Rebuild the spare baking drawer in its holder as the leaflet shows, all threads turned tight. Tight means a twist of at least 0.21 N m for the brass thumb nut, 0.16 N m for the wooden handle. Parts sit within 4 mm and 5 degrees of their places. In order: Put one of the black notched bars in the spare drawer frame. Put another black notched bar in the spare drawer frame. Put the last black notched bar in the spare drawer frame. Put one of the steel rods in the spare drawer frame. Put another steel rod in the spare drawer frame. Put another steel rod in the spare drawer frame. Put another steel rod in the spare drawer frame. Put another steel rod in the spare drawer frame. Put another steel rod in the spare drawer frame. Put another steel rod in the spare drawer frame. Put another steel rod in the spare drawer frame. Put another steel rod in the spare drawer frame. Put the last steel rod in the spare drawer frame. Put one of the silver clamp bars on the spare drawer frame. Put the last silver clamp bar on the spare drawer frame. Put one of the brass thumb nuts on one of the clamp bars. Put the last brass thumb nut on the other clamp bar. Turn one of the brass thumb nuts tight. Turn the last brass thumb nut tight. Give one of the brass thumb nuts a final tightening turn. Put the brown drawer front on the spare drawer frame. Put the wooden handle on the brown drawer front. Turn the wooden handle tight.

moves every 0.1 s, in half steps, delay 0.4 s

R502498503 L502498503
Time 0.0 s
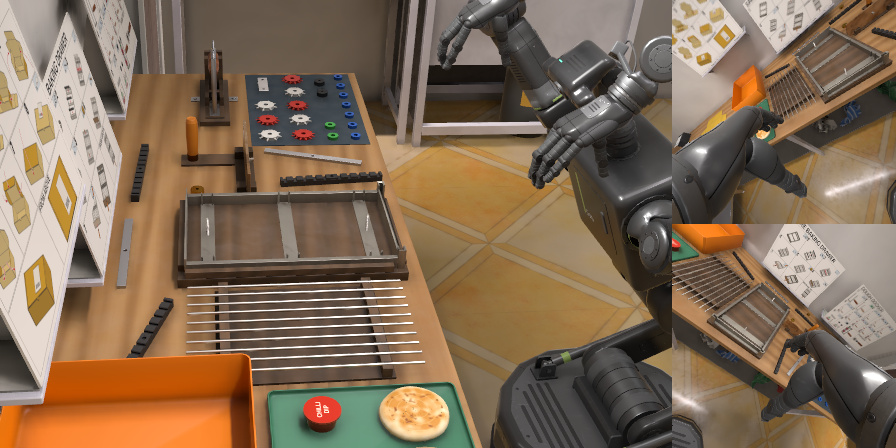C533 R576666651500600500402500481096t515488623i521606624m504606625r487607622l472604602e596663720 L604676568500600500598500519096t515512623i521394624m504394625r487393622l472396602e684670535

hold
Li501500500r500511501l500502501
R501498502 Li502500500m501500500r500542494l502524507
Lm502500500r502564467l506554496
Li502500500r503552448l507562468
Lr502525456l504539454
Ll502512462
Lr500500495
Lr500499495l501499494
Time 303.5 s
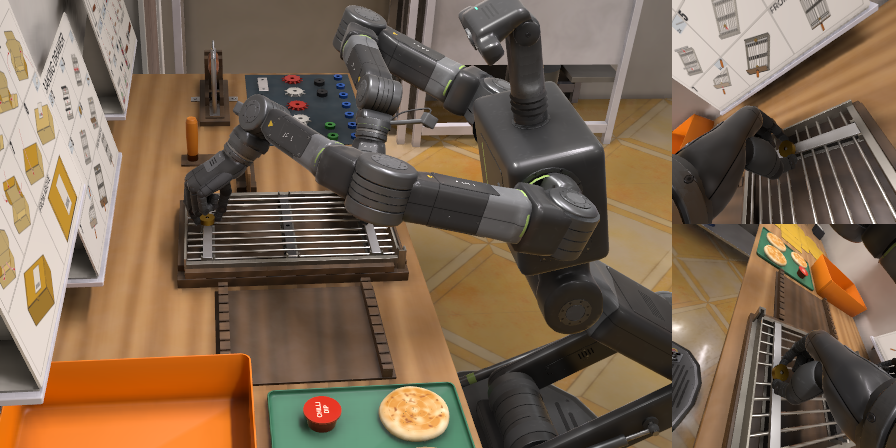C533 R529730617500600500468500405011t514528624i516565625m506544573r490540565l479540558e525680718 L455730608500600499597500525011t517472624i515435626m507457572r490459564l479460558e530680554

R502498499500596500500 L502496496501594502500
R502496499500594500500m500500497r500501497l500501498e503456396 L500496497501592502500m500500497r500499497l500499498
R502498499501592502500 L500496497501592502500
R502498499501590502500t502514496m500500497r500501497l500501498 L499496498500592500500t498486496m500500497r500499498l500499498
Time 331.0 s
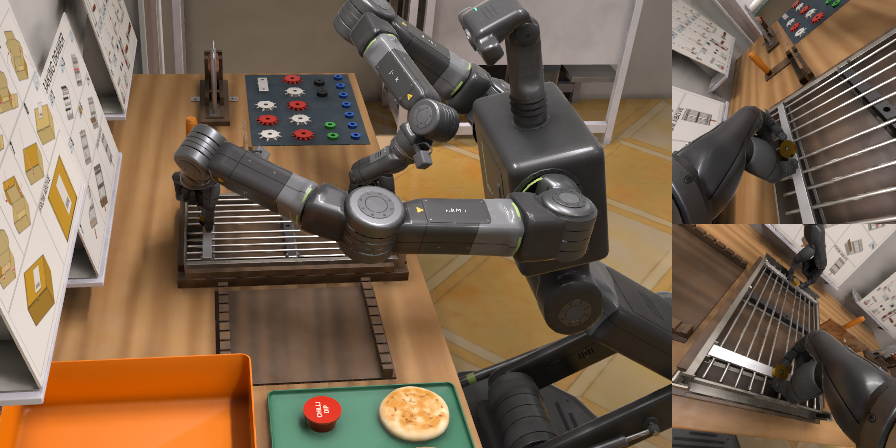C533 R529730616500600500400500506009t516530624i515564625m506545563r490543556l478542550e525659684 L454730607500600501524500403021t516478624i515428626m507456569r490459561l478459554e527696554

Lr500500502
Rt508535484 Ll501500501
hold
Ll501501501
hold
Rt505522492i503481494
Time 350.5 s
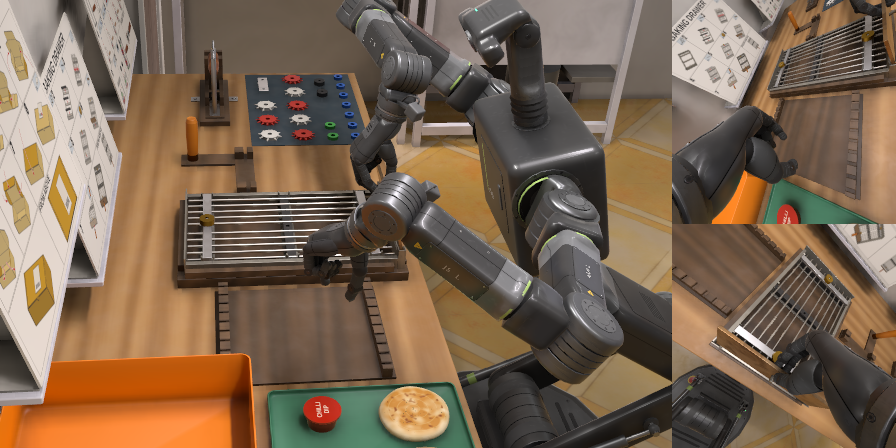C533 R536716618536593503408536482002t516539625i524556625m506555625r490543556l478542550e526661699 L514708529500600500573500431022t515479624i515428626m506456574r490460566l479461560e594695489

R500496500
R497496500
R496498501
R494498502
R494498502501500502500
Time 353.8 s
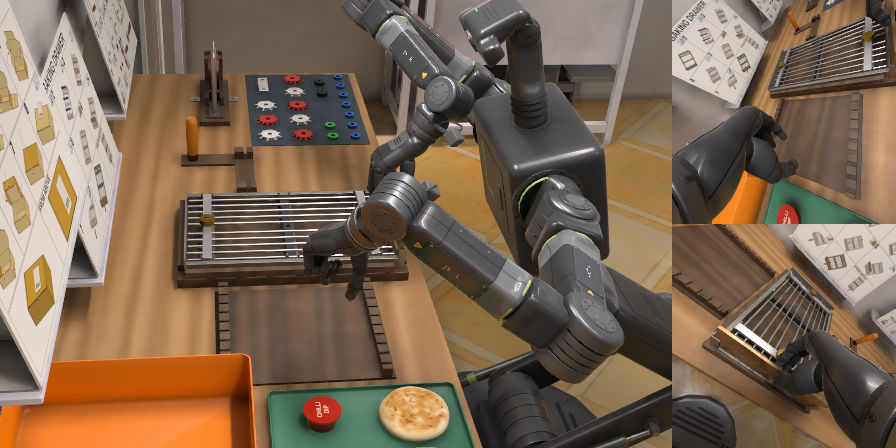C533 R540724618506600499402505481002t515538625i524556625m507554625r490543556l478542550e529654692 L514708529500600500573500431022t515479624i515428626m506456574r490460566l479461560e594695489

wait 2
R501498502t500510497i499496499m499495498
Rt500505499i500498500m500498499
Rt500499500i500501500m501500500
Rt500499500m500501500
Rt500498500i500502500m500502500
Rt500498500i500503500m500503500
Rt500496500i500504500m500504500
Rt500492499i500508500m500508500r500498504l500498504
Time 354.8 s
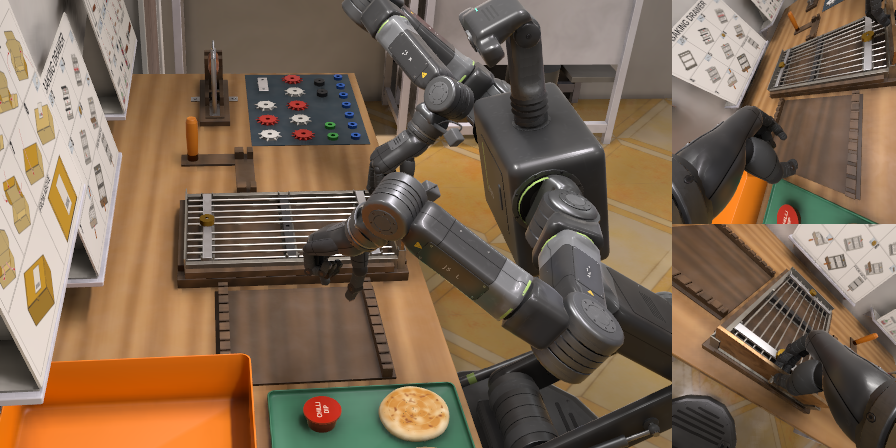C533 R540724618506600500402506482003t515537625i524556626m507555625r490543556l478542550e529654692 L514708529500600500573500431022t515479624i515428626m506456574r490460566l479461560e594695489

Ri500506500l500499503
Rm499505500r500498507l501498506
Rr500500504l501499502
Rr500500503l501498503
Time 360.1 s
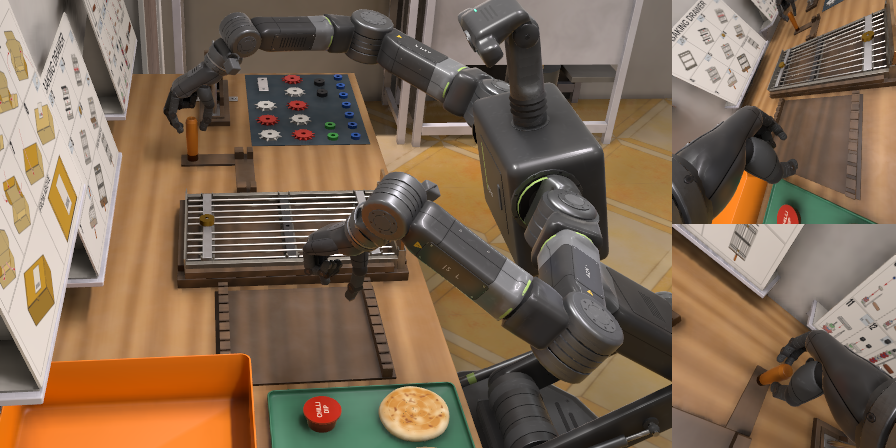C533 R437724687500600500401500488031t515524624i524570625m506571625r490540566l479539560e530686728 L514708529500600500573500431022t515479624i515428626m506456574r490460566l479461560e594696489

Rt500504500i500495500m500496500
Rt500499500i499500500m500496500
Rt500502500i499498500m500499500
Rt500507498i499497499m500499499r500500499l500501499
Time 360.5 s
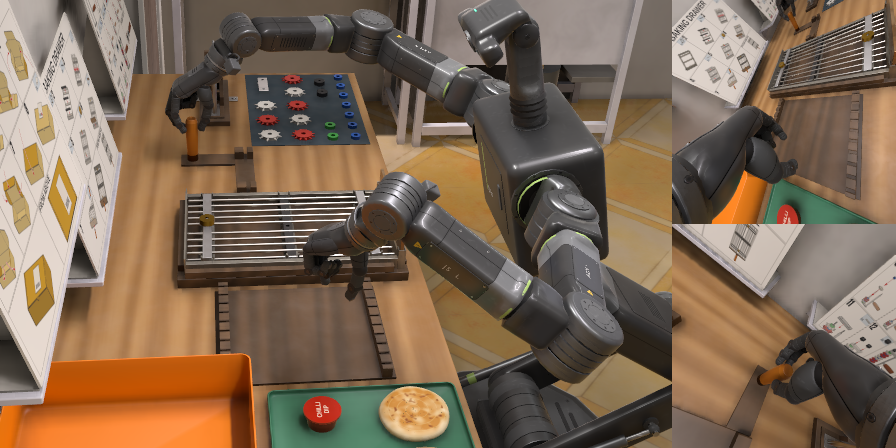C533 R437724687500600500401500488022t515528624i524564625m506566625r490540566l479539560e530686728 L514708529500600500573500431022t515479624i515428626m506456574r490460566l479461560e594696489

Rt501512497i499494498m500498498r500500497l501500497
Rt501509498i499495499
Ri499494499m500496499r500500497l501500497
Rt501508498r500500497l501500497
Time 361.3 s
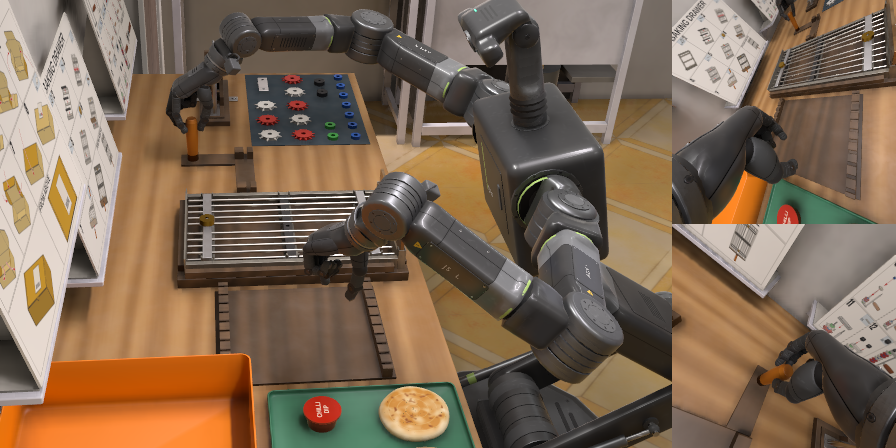C533 R437724687500600500401500488019t515529624i524562626m506564625r490540563l479539556e530686728 L514708529500600500573500431022t515479624i515428626m506456574r490460566l479461560e594696489

R501476502r500501498l500501498
R502468499m500496498
R503464500r500501498
R503456500t501511497i499493498m500495498r499501499l500501499
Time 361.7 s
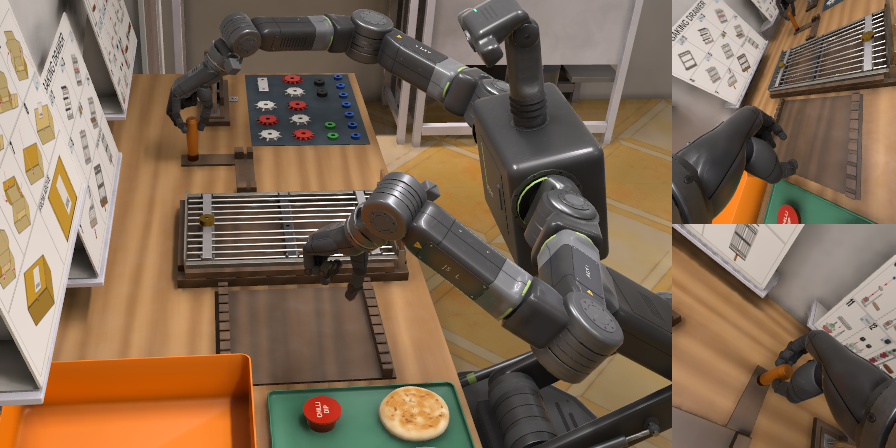C533 R437723687500600500401500488019t515529624i524562626m506563625r490540559l479539553e530686728 L514708529500600500573500431022t515479624i515428626m506456574r490460566l479461560e594696489

R503450500t501512497
R503450500r499501499
R501458502r500502499l500501500
R501476502
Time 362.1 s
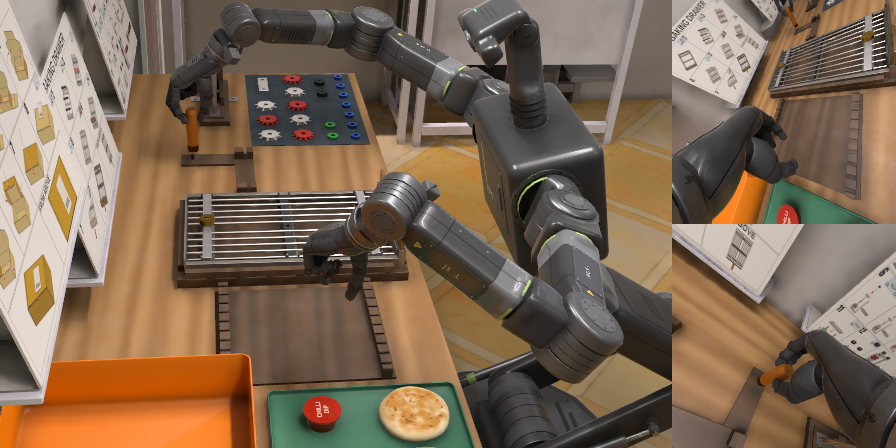C533 R437717687500600500401500488018t515529624i524562626m506563625r491541557l479540552e530684728 L514708529500600500573500431022t515479624i515428626m506456574r490460566l479461560e594696489

hold
hold
hold
B494501500
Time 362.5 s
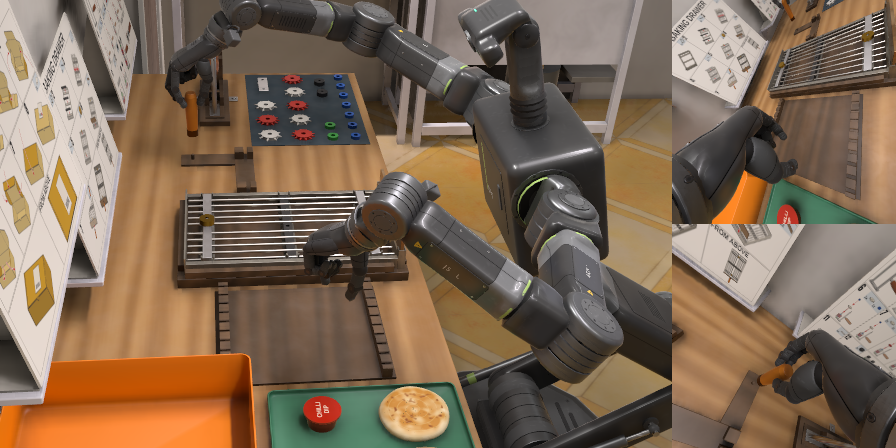C533 R437708687500600500401500488018t515529624i524562626m506563625r490542556l478541551e529680725 L514708529500600500573500431022t515479624i515428626m506456574r490460566l479461560e594696489

B483503500
B471505500
B460507500
B450508500
B443509501
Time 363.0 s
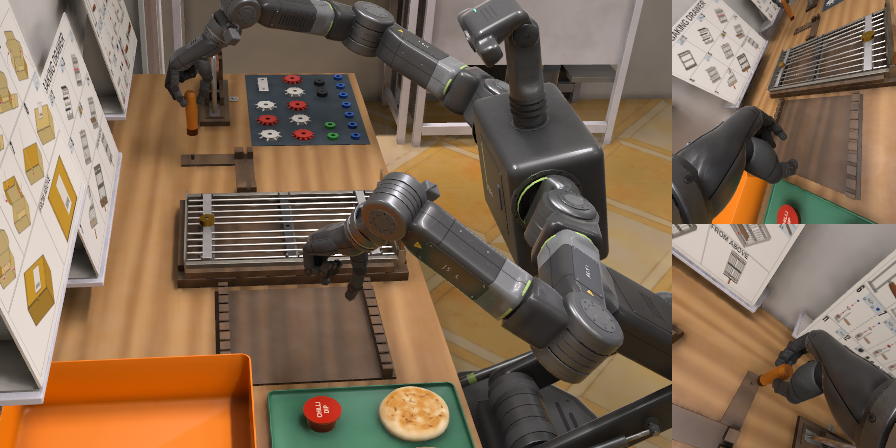C533 R437709687500600500401500488018t515529624i524562626m506563625r490543556l478541551e530680725 L514708529500600500573500431022t515479624i515428626m506456574r490460566l479461560e595696489

B438510501
R502498499 B437511500
B435511500
Rt502512497 B437511501
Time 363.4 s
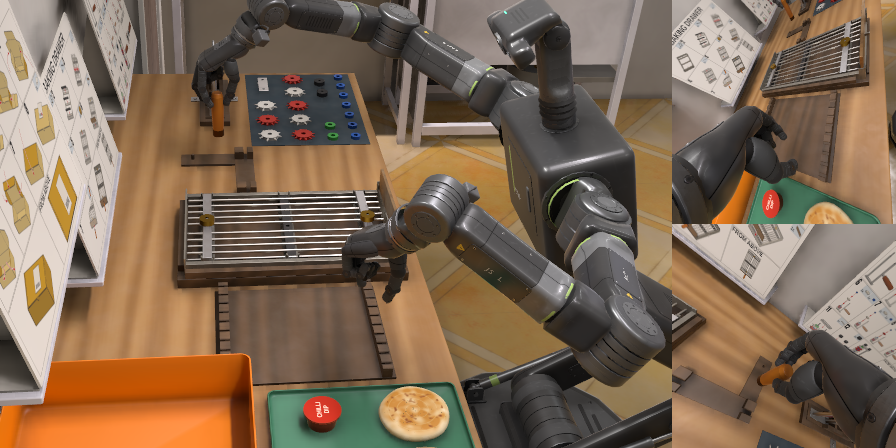C533 R454708686500600500401500488018t515529624i524562626m506563625r490543556l478541551e546680725 L531707528500600500573500431022t515479624i515428626m506456574r490460566l479461560e611696488

B442510501
B448509500
B457507500
B468505500
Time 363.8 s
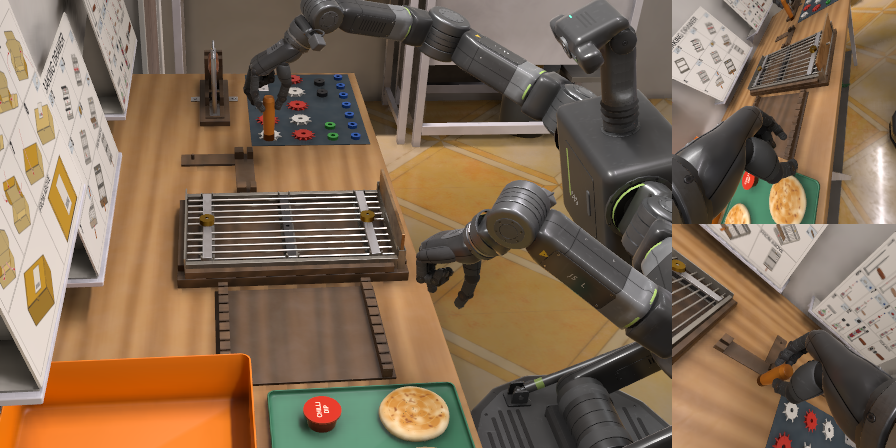C533 R481708684500600500401500488018t515529624i524562626m506563625r490543556l478541551e573680723 L558708527500600500573500431022t515479624i515428626m506456574r490460566l479461560e639696487

B478503500
hold
hold
hold
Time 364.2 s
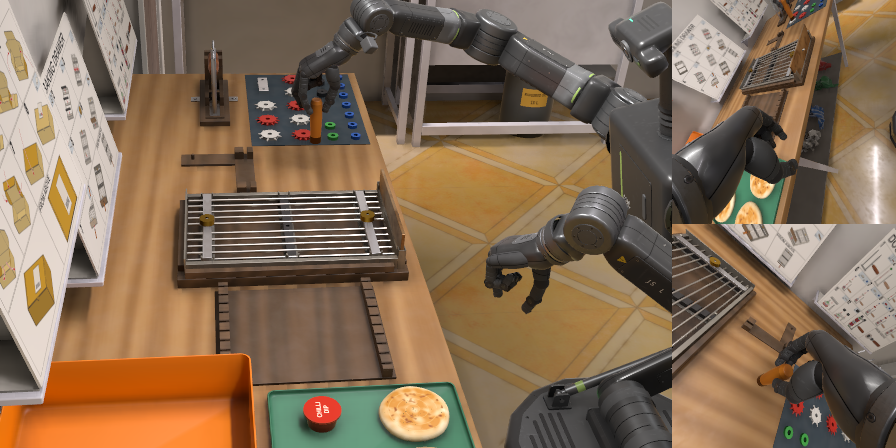C533 R505708683500600500401500488018t515529624i524562626m506563625r490543556l478541551e596680721 L582707525500600500573500431022t515479624i515428626m506456574r490460566l479461560e661696486

hold
hold
hold
hold
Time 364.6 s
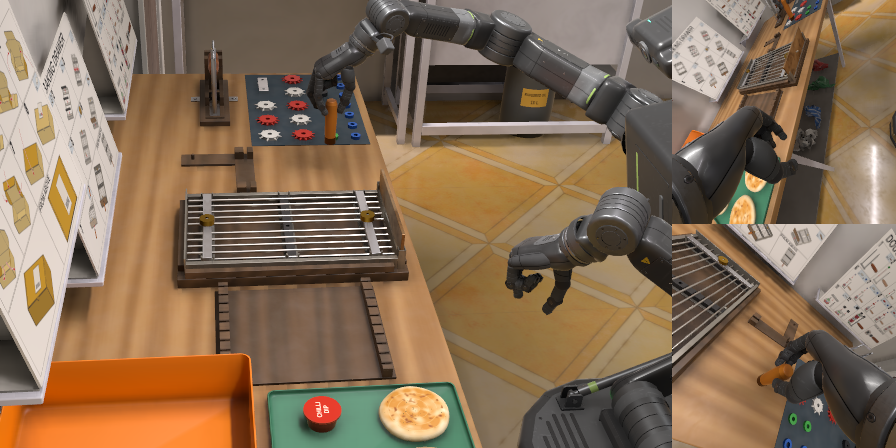C533 R510708683500600500401500488018t515529624i524562626m506563625r490543556l478541551e601680721 L587708525500600500573500431022t515479624i515428626m506456574r490460566l479461560e667696485

hold
hold
hold
hold
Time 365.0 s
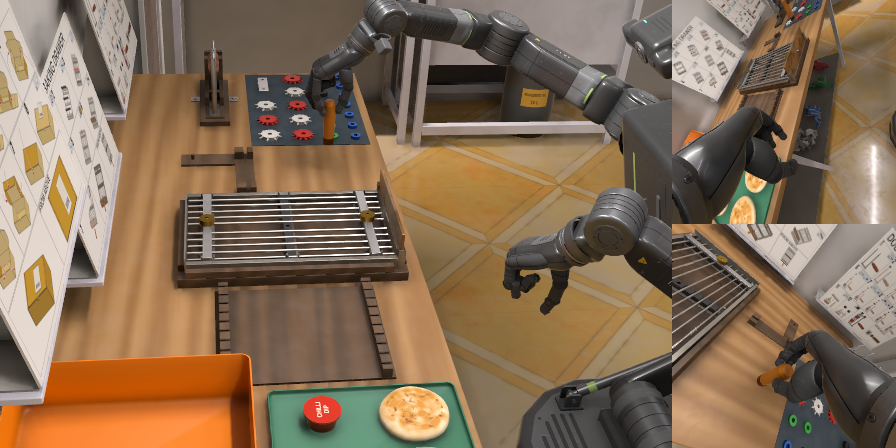C533 R510708683500600500401500488018t515529624i524562626m506563625r490543556l478541551e601680721 L587708525500600500573500431022t515479624i515428626m506456574r490460566l479461560e667696485

R516498495500500510500
R530502489498500520500
R545506483496500531500
R554508478495500536500
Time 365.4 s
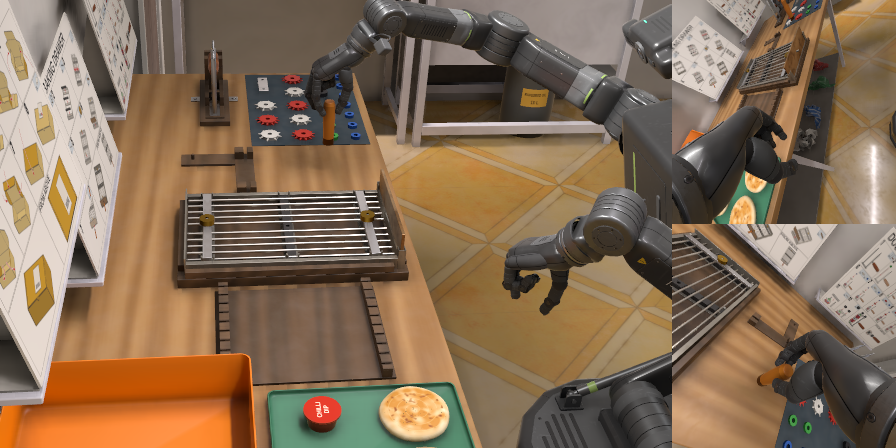C533 R509708683500600500401500487018t515529624i524562626m506563625r490543556l478541551e601680721 L586708525500600500573500431022t515479624i515428626m506456574r490460566l479461560e667696485

R559510475495500539500
R559510475494500538500t503511498
R560512473495500539500
R560512473495500539500
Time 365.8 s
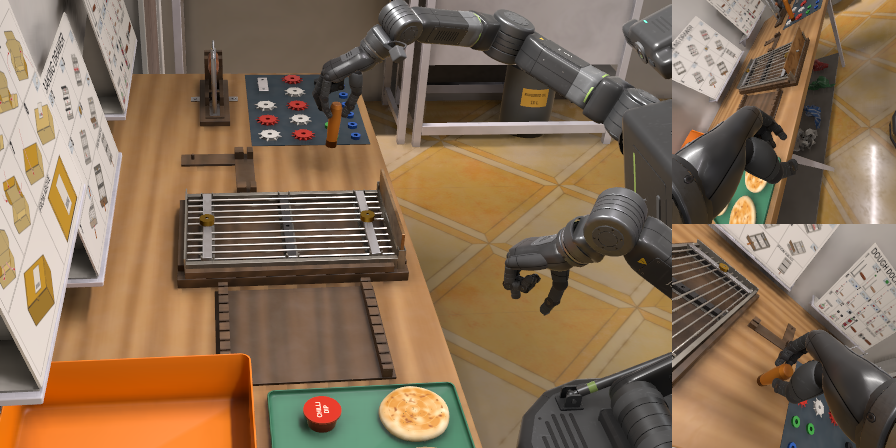C533 R514709681487599499402487488018t515529624i524562626m506563625r490543556l478541551e607682730 L587708525500600500573500431022t515479624i515428626m506456574r490460566l479461560e667696485

R558512473495498539500
R558510473495498539500
R556510474495500539500t501512497e521528517
R556512474495500539500
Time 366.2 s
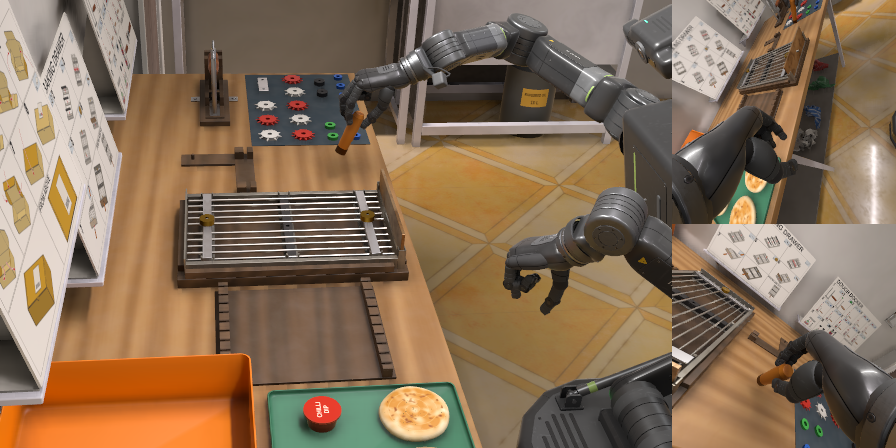C533 R525711675459591495409459489018t516529625i524562626m506563625r490543556l478541551e617689741 L587708525500600500573500431022t515479624i515428626m506456574r490460566l479461560e667696485

R556512474496500541500
R556512474496500541500
R556512474496500541500
R553512474495500539500
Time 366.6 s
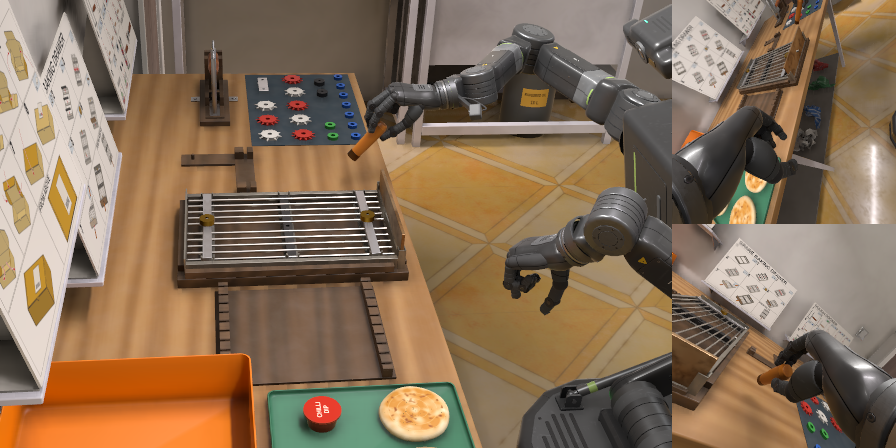C533 R536713670435576492425435491018t516529625i524562626m506563625r490543556l478541551e623696746 L587708525500600500573500431022t515479624i515428626m506456574r490460566l479461560e667696485

R553512474495500539500
R553514474496500541500e470540475
R553514474498500542500
R552514472496500541500
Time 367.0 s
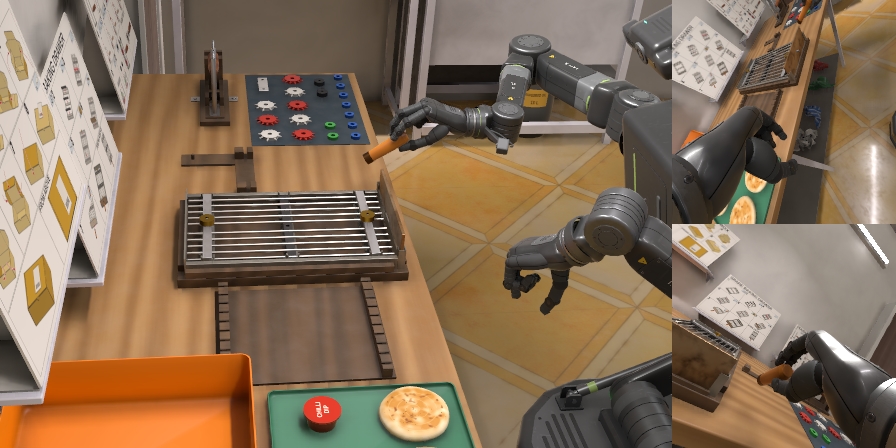C533 R547715664416554490446416493018t516529625i524562626m506563625r490543556l478541551e624703747 L587708525500600500573500431022t515479624i515428626m506456574r490460566l479461560e667696485

R550520464496500541500
R548522450497502538500t500512497
R537528431498502530500
R523532416499500521500e459590415
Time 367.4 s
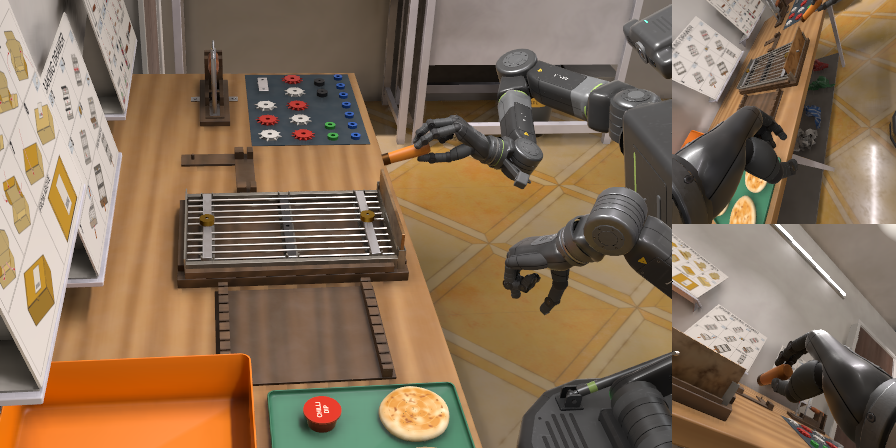C533 R558717659405527488473404497018t516529625i524562626m506563625r490543556l478541551e619712743 L587708525500600500573500431022t515479624i515428626m506456574r490460566l479461560e667696485

R512534407500500513500e474594414
R504532411e486590417
R501528416e487568419
R499526424e487548424
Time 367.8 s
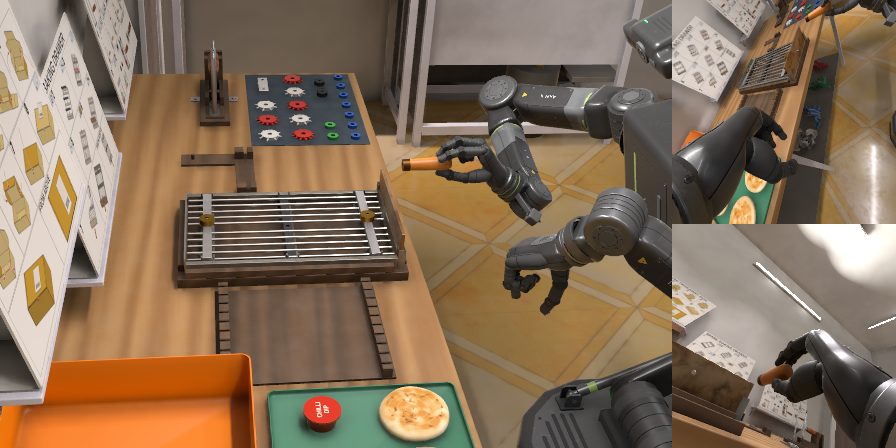C533 R568721649401502487498400500018t515529625i524562626m506563625r490543556l478541551e609726731 L587708525500600500573500431022t515479624i515428626m506456574r490460566l479461560e667696485

R491516443e486524443
R484512467e489510466
R487504487
hold
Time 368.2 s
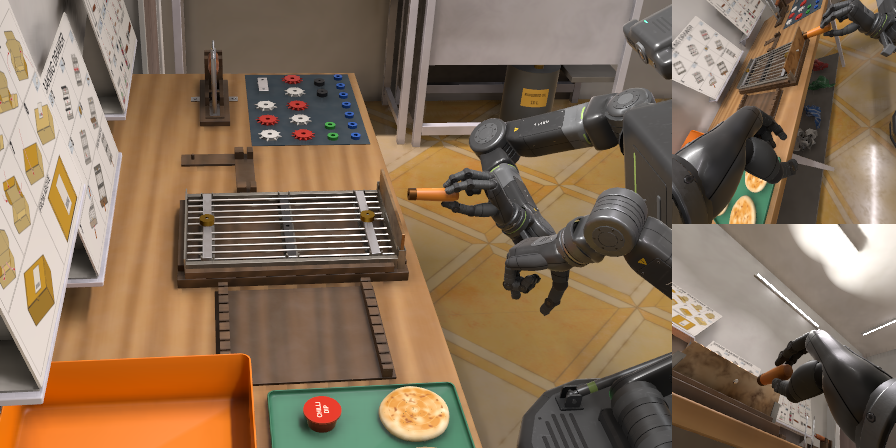C533 R569728630401497488503400500018t515529625i524561626m506563625r490543556l478541551e605744714 L587708525500600500573500431022t515479624i515428626m506456574r490460566l479461560e667696485

hold
hold
hold
hold
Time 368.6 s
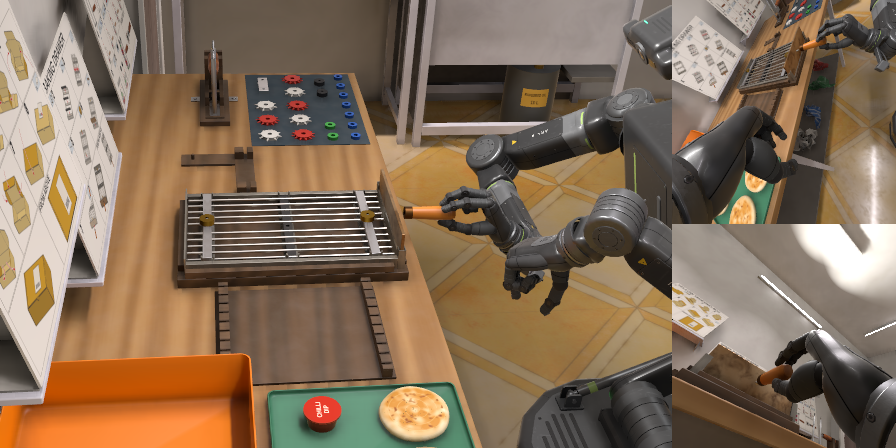C533 R567731621401497488503400500018t515529625i524561626m506563625r490543556l478541551e603747705 L586708525500600500573500431022t515479624i515428626m506456574r490460566l479461560e667696485

hold
R501498502499500498500
R501498502500500497500
R498498501500500497500
R493498501
R490498500
R490498500
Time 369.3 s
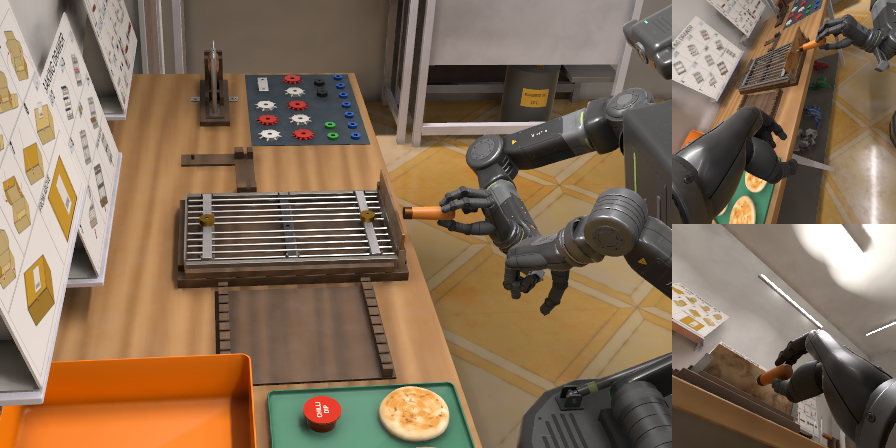C533 R567731621401498487502400500018t515529625i524561626m506563625r490543556l478541551e603747705 L587708525500600500573500431022t515479624i515428626m506456574r490460566l479461560e667696485

R490498500
R490498500
R491496502
R491496502
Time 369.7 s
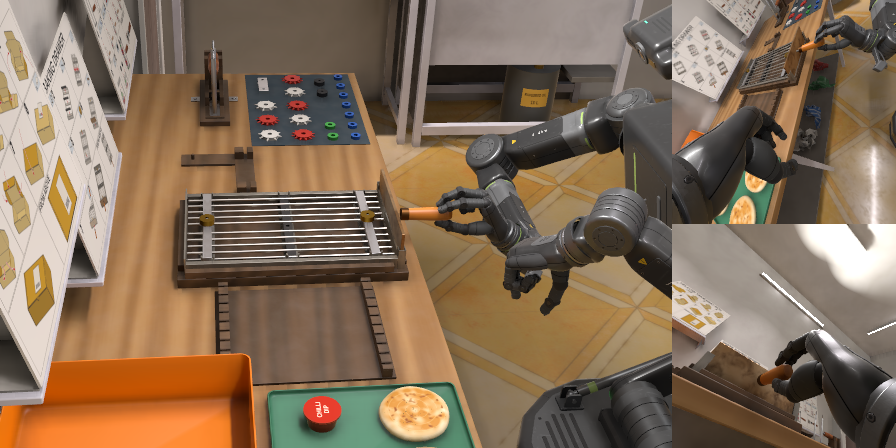C533 R565731621401499488501400500018t515529625i524561626m506563625r490543556l478541551e603747705 L587708525500600500573500431022t515479624i515428626m506456574r490460566l479461560e667696485

R493498501
hold
R502498503
hold
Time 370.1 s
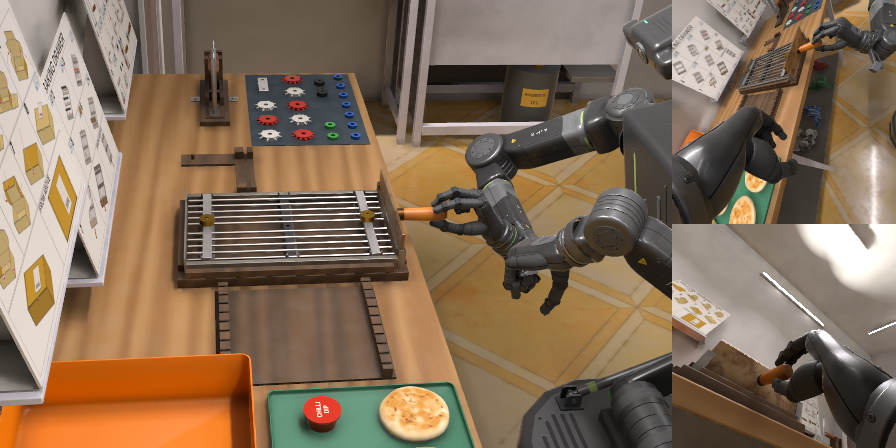C533 R562731620401499487501400500018t515529625i524561626m506563625r490543556l478541551e603746705 L587708525500600500573500431022t515479624i515428626m506456574r490460566l479461560e667696485

R501498502
hold
hold
hold
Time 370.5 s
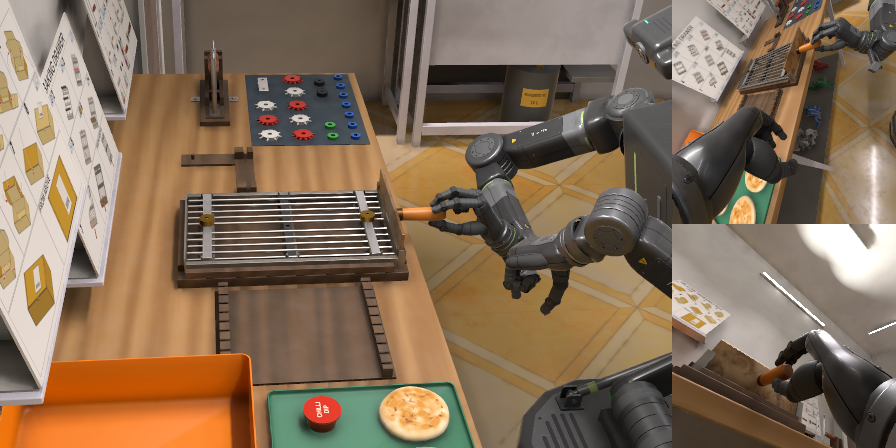C533 R562731620401499487501400500018t515529625i524561626m506563625r490543556l478541551e603746705 L587708525500600500573500431022t515479624i515428626m506456574r490460566l479461560e667696485

R501498502458500495500t501514496e517542466
R503496500416498489500t501515496e553598431
R503498500396498487500t502515495m499494498e580622407
R501498502395500488500i499493498e583604395
R501498504396500490500t504514496
R501498504396500490500
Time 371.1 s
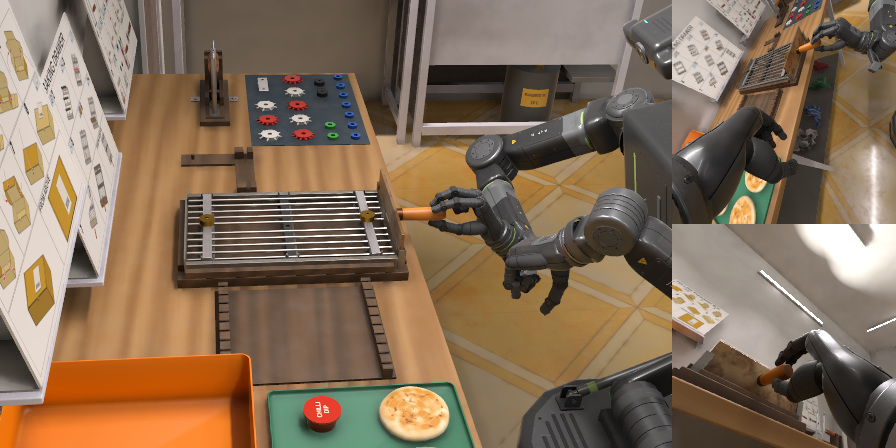C533 R562731620401499487500401510018t515529625i524561626m506563625r490543556l478541551e604749703 L587708525500600500573500431022t515479624i515428626m506456574r490460566l479461560e667696485

R501498502395500488500e556536393
R501500502396500487500e542520404
R501500502396498487500e494490434
R500498503403500489500t502511497i499494498m500496498e461470462
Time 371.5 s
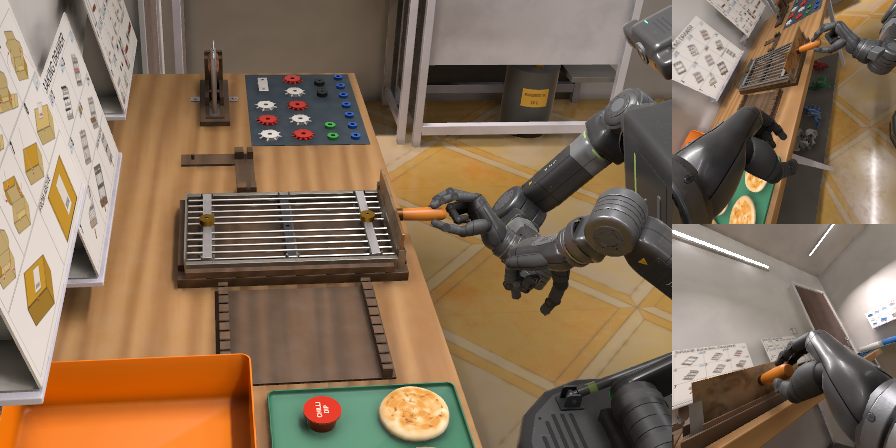C533 R562731620401499487491434575018t514530624i524561626m506564625r490543556l478541551e619770683 L587708525500600500573500431022t515479624i515428626m506456574r490460566l479461560e667696485

R500498503435500492500t501504499i500498499m500498499e472478476
R500498503478500494500t500499500i500501500m500501500
R501498504534500501500t500499500i500502500m500501500
R500496503577500508500t500498500i500502500m500502500e509510534
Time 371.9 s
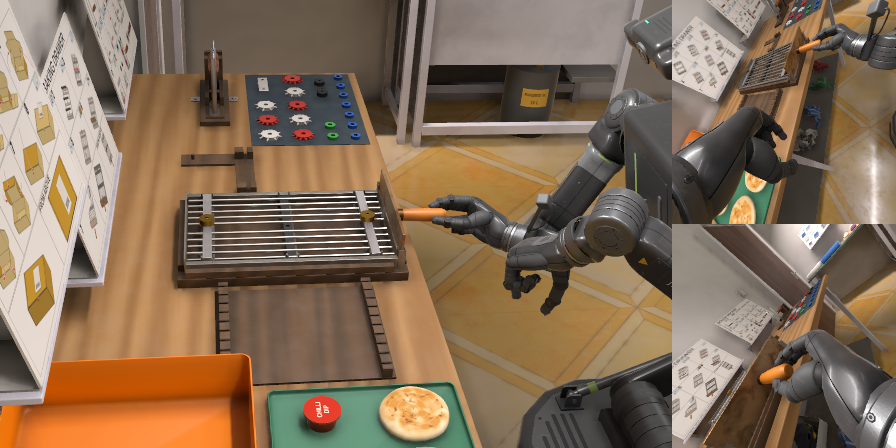C533 R562731620401499487487505599018t515530624i524561626m505564625r490543556l478541551e625773665 L587708525500600500573500431022t515479624i515428626m506456574r490460566l479461560e666696485

R500498503600500511500t500498500i500503500m500503500e533526540
R504500502605500512500t500496500i500506500m500505500r500499501l500499501
R504498502605500512500t500496500i499506500m500503500r500498504l500499504
R501496502604500513500t500498500i499504500m501502500l500499503
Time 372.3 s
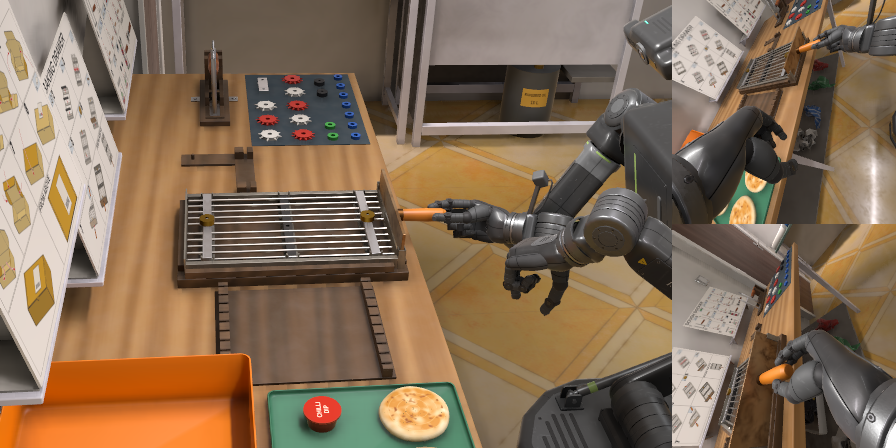C533 R562731621401500488488523597021t515528624i525563626m505565625r490543556l478541551e621770664 L587708525500600500573500431022t515479624i515428626m506456574r490460566l479461560e666696485

R501498502604500513500r500499507l501499506
R501498502601498513500e475464601
R501498502603498511500l501499504
R501498502603500511500r500500502e475444601
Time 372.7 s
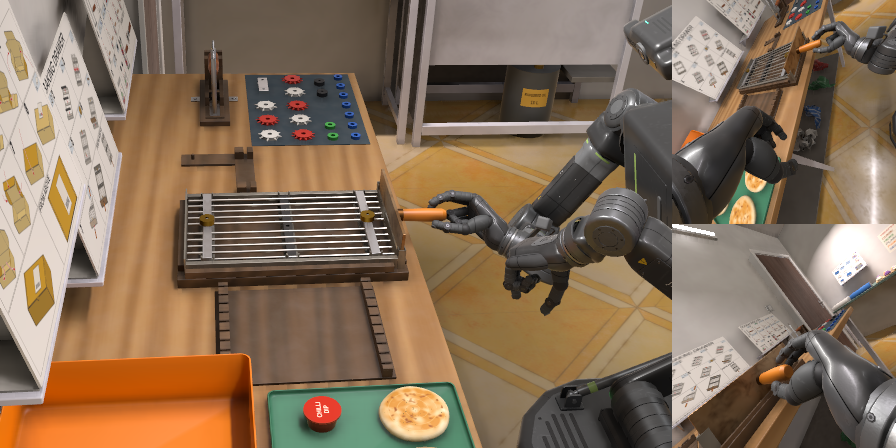C533 R562731621401501488489452587029t515524624i525568626m505569625r490542557l478541552e623772677 L587708525500600500573500431022t515479624i515428626m506456574r490460566l479461560e666696485

R501500502603500511500r500500502
R501498502603498511500l500500501e480428594
R502498503603498511500
R502496503603498511500e483414579
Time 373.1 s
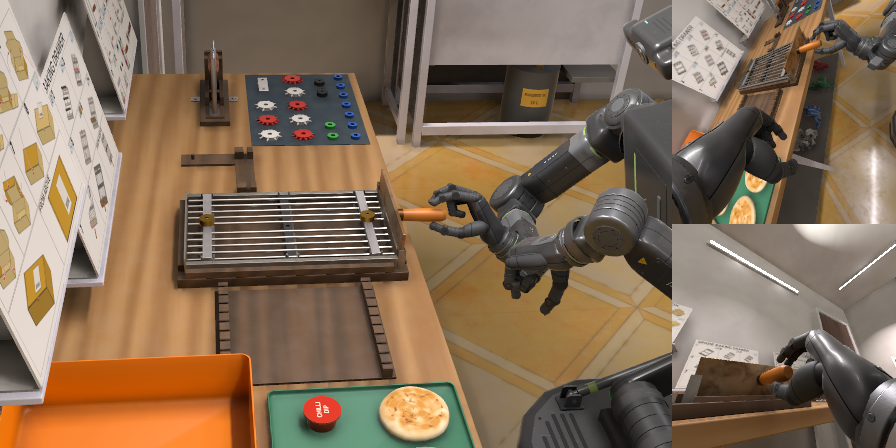C533 R562731620401500488496405531031t515524624i524570626m506569625r490541564l479539558e618766697 L587708525500600500573500431022t515479624i515428626m506456574r490460566l479461560e667696485

R501498502603498511500
R503496500604498510500e476400551
R503498500604500510500
R503496500597498511500t500503500i500496500m500498500e465390520
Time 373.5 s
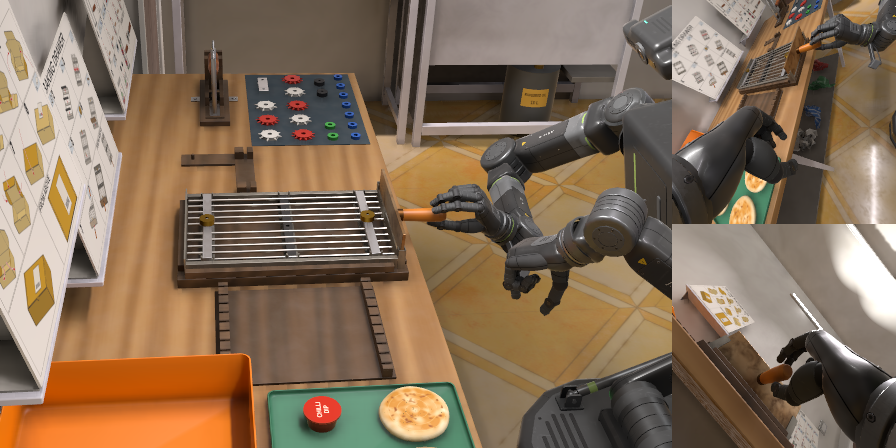C533 R562731621401500488505409458031t515524624i524570626m506569625r490541566l479539560e614752716 L587708525500600500573500431022t515479624i515428626m506456574r490460566l479461560e667696485

R501498502558498506500t500505500i500494500m500495500
R501496504518500501500i500494500
R502500503496500498500t500505500i500494500m500495500
R501496502486500498500t500505500m500495500
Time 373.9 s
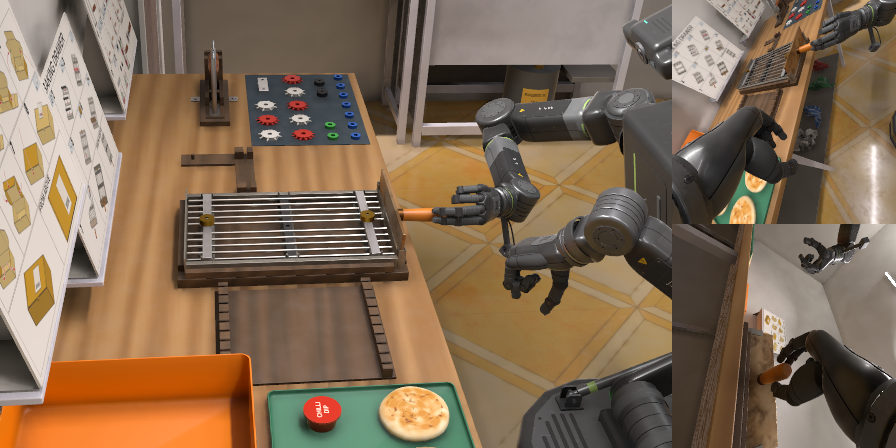C533 R562731621401500489511463408031t515524624i524570626m506569625r490541566l479539560e609732727 L587708525500600500573500431022t515479624i515428626m506456574r490460566l479461560e667696485

R501498502449500494500t501500500i500499499m500495500e521558494
R501498502411500490500t501503499i499496499m500499500e534600481
R501500502389500488500t502509497i499494498m500498498r500500499l500500499e536618462
R501500502385500488500t502515496i499491498m499496498r500500497l501500497e529612442
